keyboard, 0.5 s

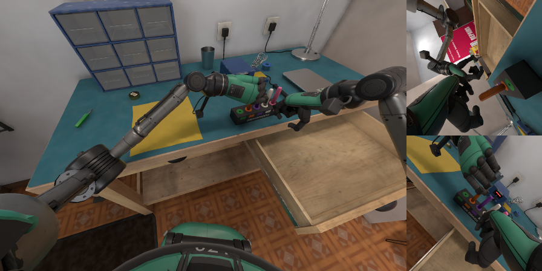R 269 340 315, 0 100 0, -50 0 86, 16, tips 18 25 107, 17 68 108, 6 43 74, -10 40 66, -21 39 59. L 173 266 400, 65 26 71, -73 -3 68, 15, tips 17 -26 106, 17 -69 107, 7 -44 74, -10 -40 66, -21 -39 60. Base. Head 5 44. Camera 1274, -1 79 61, 100 1 0

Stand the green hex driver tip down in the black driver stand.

R> x1 L> a66 r11 s7 k9 q22 j5
